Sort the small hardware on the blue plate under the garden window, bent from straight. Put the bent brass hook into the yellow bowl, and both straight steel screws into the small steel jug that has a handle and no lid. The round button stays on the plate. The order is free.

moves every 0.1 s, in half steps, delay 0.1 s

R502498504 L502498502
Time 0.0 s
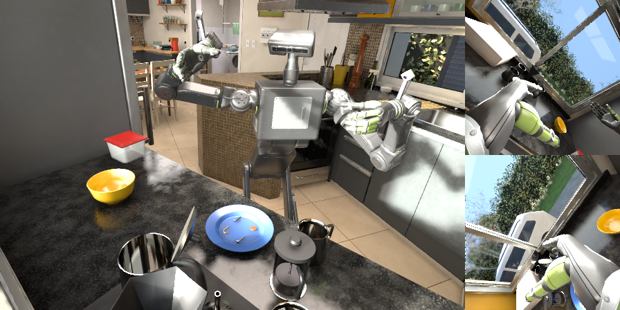C526 R479524451539502408413533464096t515488623i521606624m504606625r487607622l472604602e436564536 L590556442402505518518494598096t515512623i521394624m504394625r487393622l472396602e661618493

Rm500498500
Ri498500500m500481499r500489501l500498501
Ri496500500m500456485r500458494l502476507
R504496502i495500500m502445462r502437467l506446496
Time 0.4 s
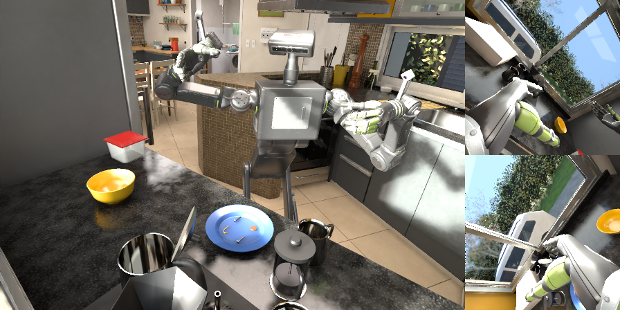C526 R479524451539502408413533464096t515488623i520606624m504594625r487599622l472602603e436564536 L590557441402506518518494598096t515512623i521394624m504394625r487393622l472396602e661618493

Rm502459456r503450448l507439468
Ri498500500m502483469r502477457l505462455
Rl501489465
Rm500499494l500500486
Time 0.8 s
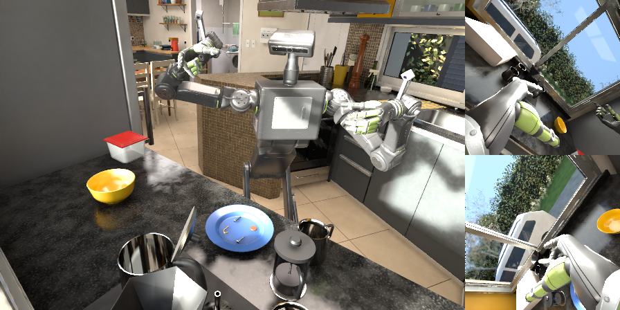C526 R479524451539502408413533464071t515488623i516605624m506544579r490540572l479538570e436563536 L590556441402505518518494598096t515512623i521394624m504394625r487393622l472396602e661618493

Rt500501500i500499500m500500496r500501495l500501494
R502498502t500512501i500489501m500500497
R502500502t500514501i500488501
Rt500513499i500485495
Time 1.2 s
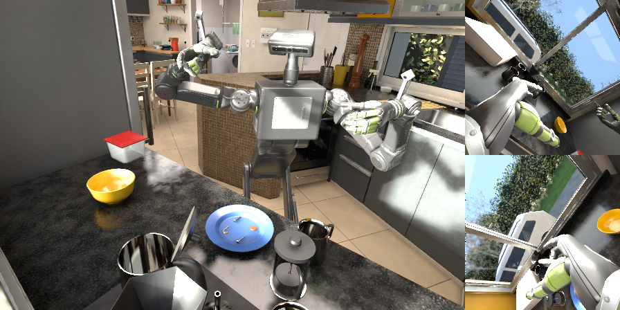C526 R479524451539502408413533464061t515495624i516598625m506544575r490540567l478539560e436563536 L590556441402505518518494598096t515512623i521394624m504394625r487393622l472396602e661618493

Rt500511493i500486488
Rt500513485i500487483
Rt501511485i501490488
R504498502t501511489i501490494
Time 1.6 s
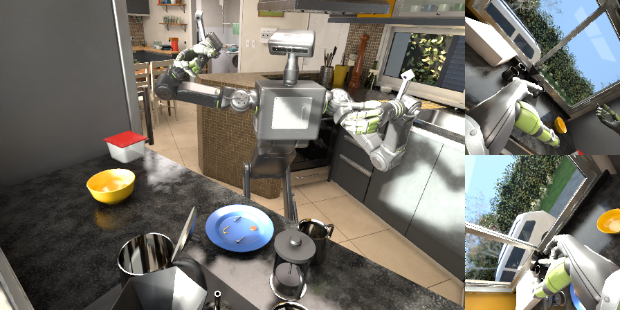C526 R479524451539502408413533464033t516513614i516579610m506544575r490540566l478539560e436564536 L590556441402505518518494598096t515512623i521394624m504394625r487393622l472396602e661618493

Rt501513495i501490499
Rt501514498i501488500
Rt501509499i501495500
R506500502500498498500i501495500
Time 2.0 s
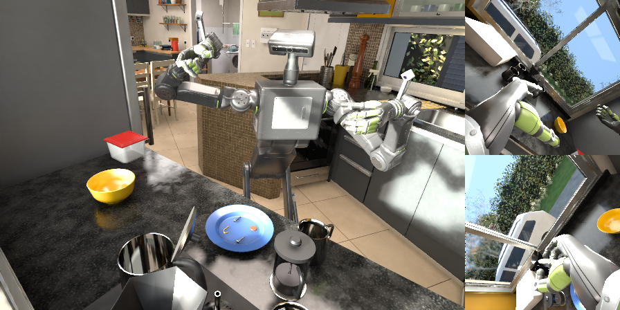C526 R479524451539502408413533464012t517527606i517566608m506544575r490540566l478539560e436564536 L590556441402505518518494598096t515512623i521394624m504394625r487393622l472396602e661618493

R512506498502492494500t500502500
R520510494504486490500t499495500i500497499m500500499l501500499
R528514492506482488500t500502498i501491497m500500497r500500497l501500498
R536518490508478482500t501501500i500499500m501500500r500500499l501500500
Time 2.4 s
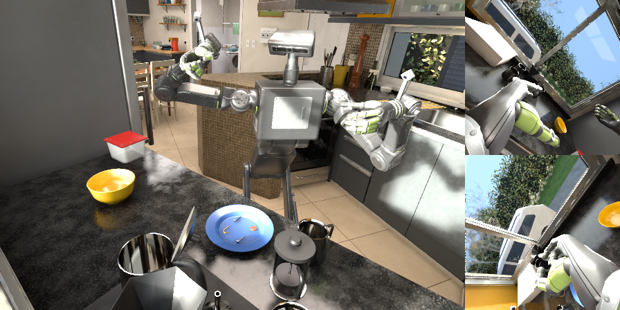C526 R482526450546501411418538458010t517528606i518563607m506544574r490540566l479539560e435565535 L590556441402506518518494598096t515512623i521394624m504394625r487393622l472396602e661618493

R542520490508472476500t501506498i501496498m500500499r500500499l500500499e498516496
R550520490508468472500t500501501i499504502m500500502r500500501l500500501
R558516494510464466500r500500501
R562514496512462458500
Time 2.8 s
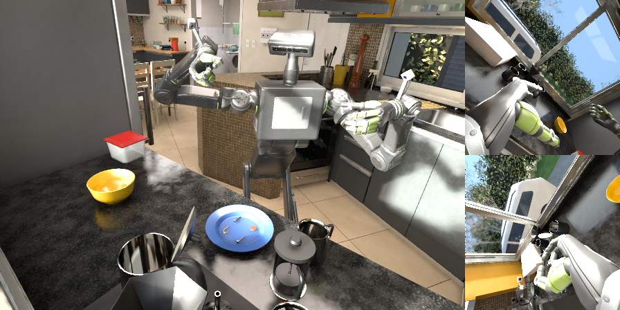C526 R492531447563496423437555445005t518532606i518560607m506543573r490540565l479539559e435568534 L590556441402506518518494598096t515512623i521394624m504394625r487393622l472396602e661618493

R564506502512460452500i500501500
R566498506512456446500
R562486508514456438500
R554474510516456432500e502532478 Le500500500
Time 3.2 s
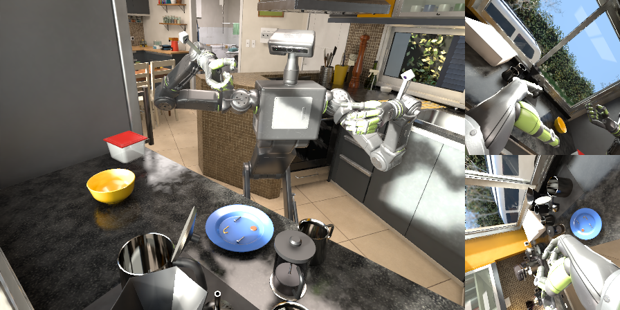C526 R507531448579474444482577438006t517532606i518562608m506544574r490540566l479539560e435574530 L590557441402506518518494598096t515512623i521394624m504394625r487393622l472396602e661618493

R544460510516458424500e502538472
R530450504518460418500e504538468
R510448494524464414500e508538466
R492444484528468410500e510538464
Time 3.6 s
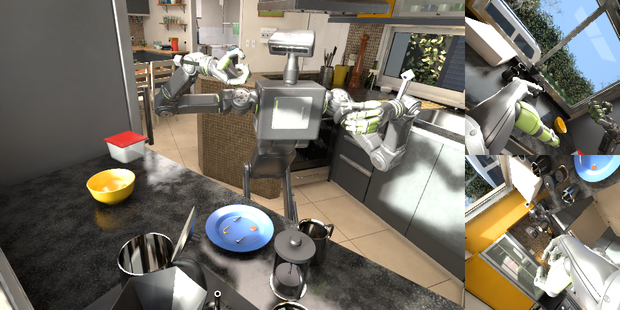C526 R514521449567436461545576453006t517531606i518562608m506544574r490540566l479539560e435580525 L590557441402505518518494598096t515512623i521394624m504394625r487393622l472396602e661618493

R474448466532472406500e512532464
R458462448538476406500e512532466
R448482428546480406500e516536460
R444506412552484406500e516534462
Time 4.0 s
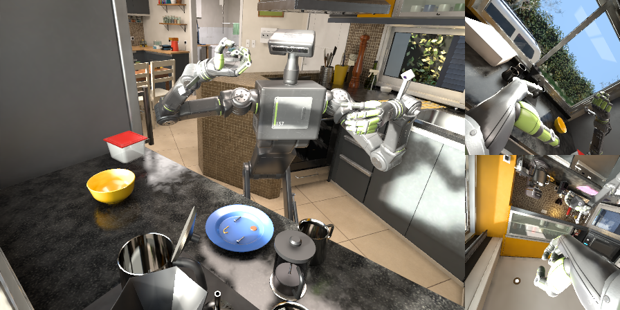C526 R505511439521416450592534482006t517531606i518562608m506544574r490540566l479539560e437587518 L590557441402505518518494598096t515512623i521394624m504394625r487393622l472396602e661618493

R446534398558488410500
R454568388566492416500
R470596388572494422500
R484620392578496428500e522518462
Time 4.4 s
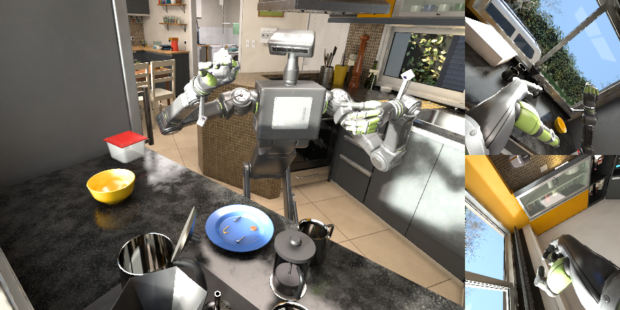C526 R492523414478448417596473492006t517531606i518562608m506544574r490540566l479539560e442594510 L590557441402506518518494598096t515512623i521394624m504394625r487393622l472396602e661618493

R502642404582500436500e526518458
R524662422586500446500e528516458
R542670446586500456500e528508458
R554672470586498464500e526506462
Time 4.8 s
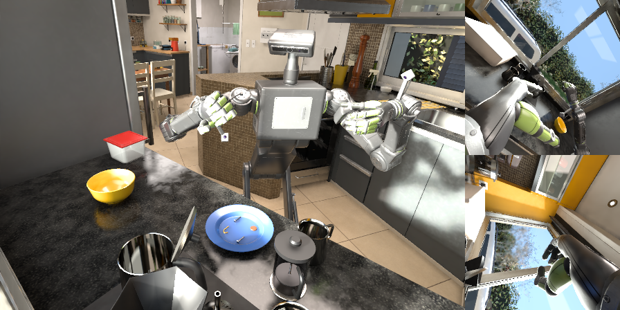C526 R493559394471518406576445465006t517531606i518562608m506544574r490540566l479539560e447597501 L590556441402505518518494598096t515512623i521394624m504394625r487393622l472396602e661618493

R552666492586500472500
R546654510584500478500
R544638526578498484500 L502498504
R544620540574494488500
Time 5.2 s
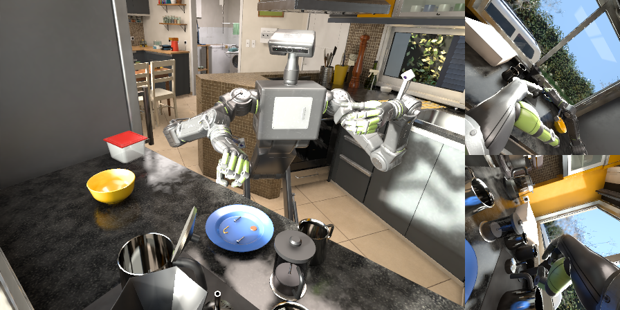C526 R504597393481575437566463435006t517531606i518562608m506544574r490540566l479539560e452599494 L590556441402505518518494598096t515512623i521394624m504394625r487393622l472396602e661618493

R544602550568494492500e524498472
R532582548560494494500
R502558528544500492500
R480542508532504492500
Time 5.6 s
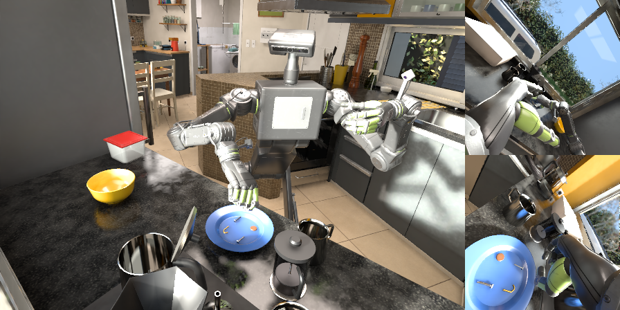C526 R512619404488597478567492427006t517531606i518562608m506544574r490540566l479539560e457599488 L590557442402505518518494598096t515512623i521394624m504394625r487393622l472396602e661618493

R476532502526504492500
R480526504520502492500
R484520504516502492500
R488514504512502494500
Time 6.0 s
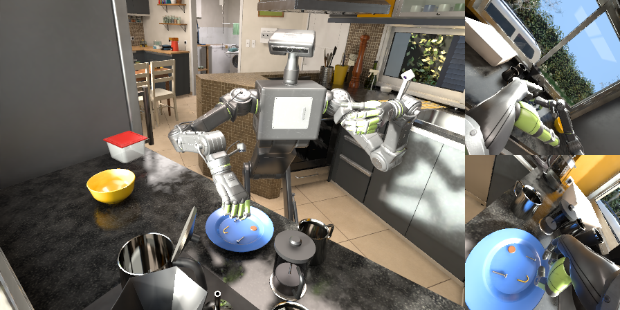C526 R507627405495600496565501424006t517531606i518562608m506544574r490540566l479539560e459600487 L590557441402505518518494598096t515512623i521394624m504394625r487393622l472396602e661618493

R494510504510502496500
R498506504506502498500
R500500502
hold
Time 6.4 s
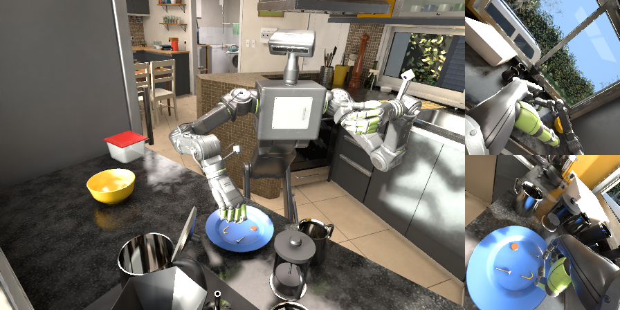C526 R506629406498600503564504424006t517531606i518562608m506544574r490540566l479539560e459601487 L590557442402505518518494598096t515512623i521394624m504394625r487393622l472396602e661618493

hold
hold
hold
R502496504
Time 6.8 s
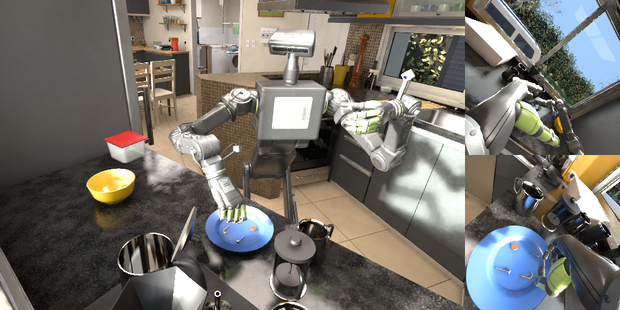C526 R506629405498600503564504424006t517531606i518562608m506544574r490540566l479539560e459601487 L590557442402505518518494598096t515512623i521394624m504394625r487393622l472396602e661618493

hold
R502496504
hold
hold
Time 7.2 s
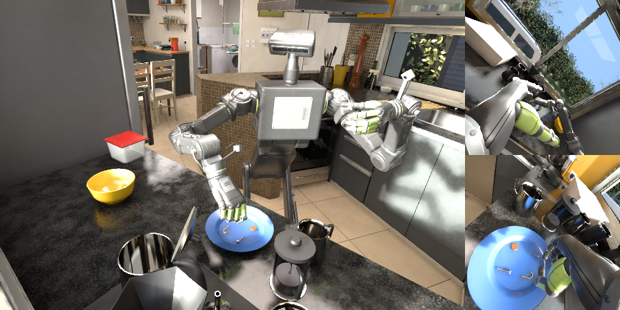C526 R506629406497600503564504424006t517531606i518562608m506544574r490540566l479539560e459601487 L590557442402505518518494598096t515512623i521394624m504394625r487393622l472396602e661618493

R498504506
R496512510
R490526516
R484538520
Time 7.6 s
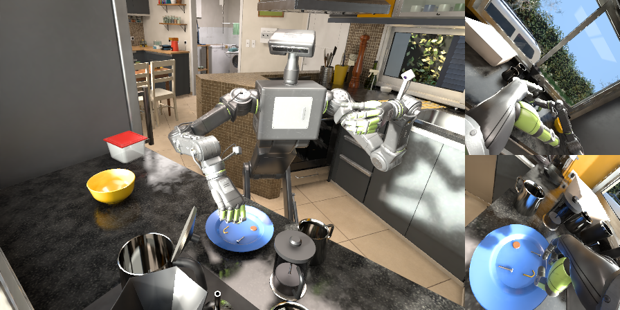C526 R505631407497600503564504424006t517531606i518562608m506544574r490540566l479539560e458601488 L590557441402505518518494598096t515512623i521394624m504394625r487393622l472396602e661618493

R484546520
R486548518
R492540512
R498528506
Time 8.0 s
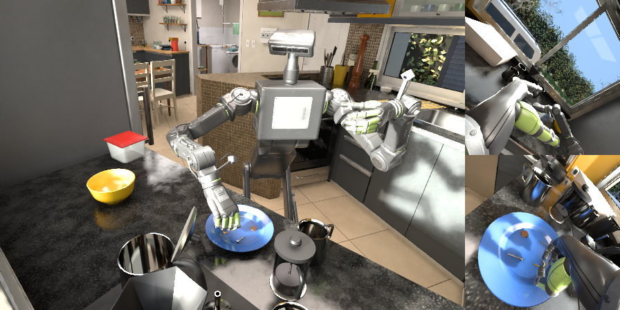C526 R502642411497600503564504424006t517531606i518562608m506544574r490540566l479539560e455605493 L590556442402506518518494598096t515512623i521394624m504394625r487393622l472396602e661618493

R502518502
R502514502
hold
hold
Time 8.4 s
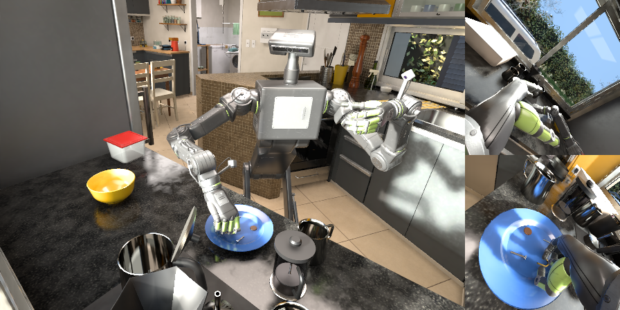C526 R502644411497600502564504423006t517532606i518562608m506544574r490540566l479539560e455606494 L590556442402505518518494598096t515512623i521394624m504394625r487393622l472396602e661618493

R498510502
R498510504500500498500
Rt500498501
Rt500503501i500496500
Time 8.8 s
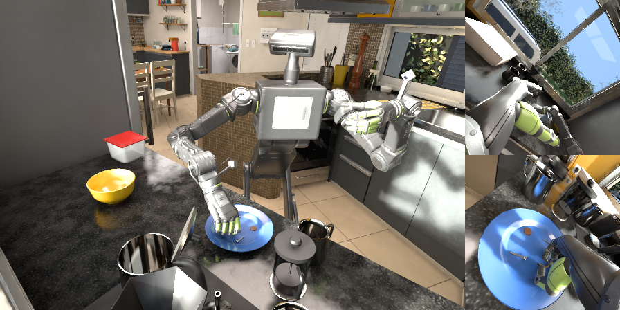C526 R502645410497600503564504423005t518533606i518562607m506544574r490540566l479539560e455606494 L590557442402505518518494598096t515512623i521394624m504394625r487393622l472396602e661618493

Rt500503501
Ri501496501
Rt499502500i500496501
R498506504i500496501
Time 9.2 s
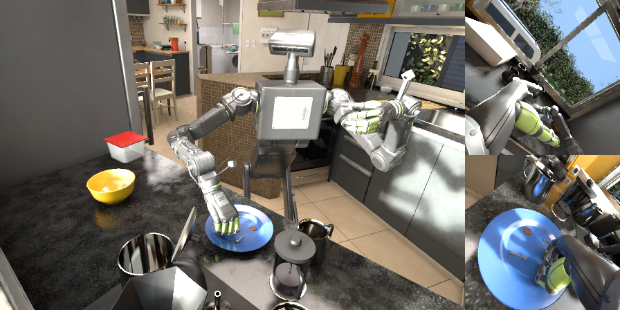C526 R502645410498600502564503423000t518536607i519558607m506544574r490540566l479539560e455606494 L590557442402505518518494598096t515512623i521394624m504394625r487393622l472396602e661618493

Rt500499500i500496501
Rt500496500i500496501
hold
R498506506t500501499i500501500
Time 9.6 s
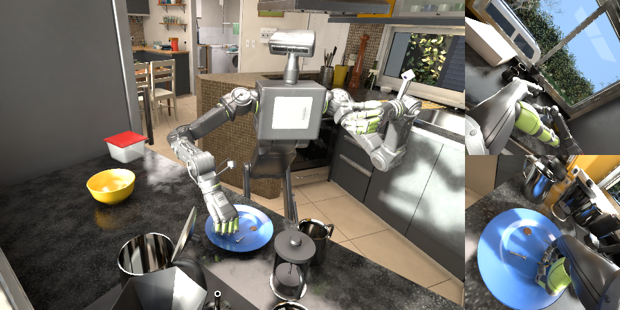C526 R502645410498600502564503423000t517535606i519553607m506543574r490540566l479539560e455606494 L590556442402505518518494598096t515512623i521394624m504394625r487393622l472396602e661618493

R498506506t500504498i500499499m500500497r500500498l500500498
Rr500500497l501500497
Rm500500497
Rm500500497r500500497l501500497
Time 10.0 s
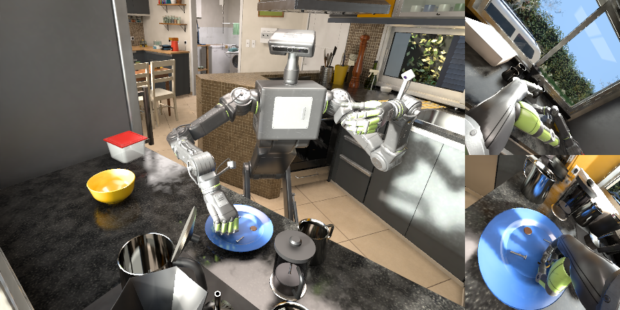C526 R502645410498600502564503423000t518537605i519553606m506544572r490540564l479539557e455606494 L590556442402505518518494598096t515512623i521394624m504394625r487393622l472396602e661618493

Rm500500497r500500497
Rt500503499m500500497l500500498
R500500504m500500497r500500497l500501498
R500490504m500500497
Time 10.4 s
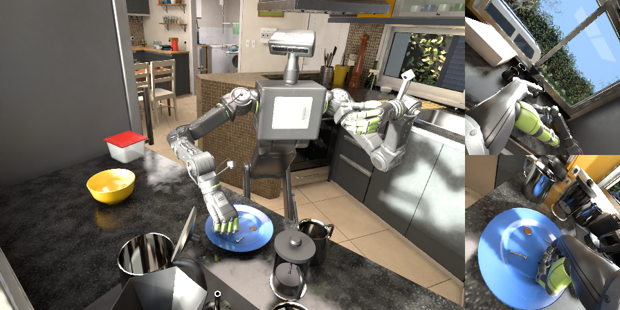C526 R502645410498600502564503423000t517537605i519553606m507544568r490540561l479539555e455607494 L590557442402505518518494598096t515512623i521394624m504394625r487393622l472396602e661618493

R500480504i500498500m500500497r500501498l500501498
R500472502m500501498
R502470502i501497499r500501499l500501499
R502466502r500501499
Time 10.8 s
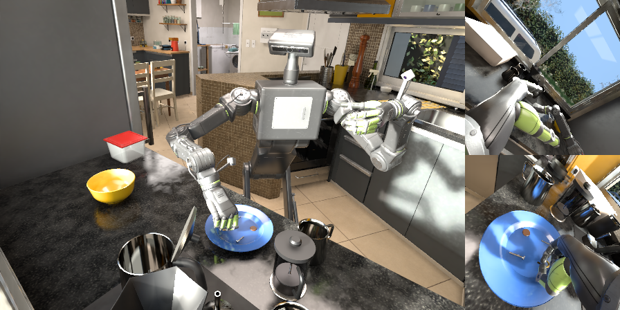C526 R501641411498600503564503424000t517538605i519553607m507544565r490541558l479541553e455605494 L590557441402505518518494598096t515512623i521394624m504394625r487393622l472396602e661618493

R500460502t501503499
R500456502r499501499
R502462502
R502478502
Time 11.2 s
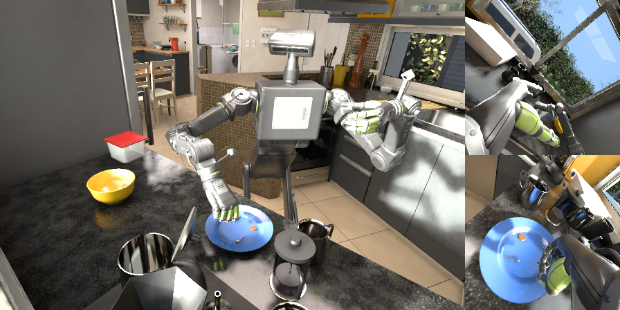C526 R501633411498600503564503423000t518538605i520553607m507545565r490542557l478541552e455603493 L590556442402505518518494598096t515512623i521394624m504394625r487393622l472396602e661618493

hold
hold
R494490506
R486482510
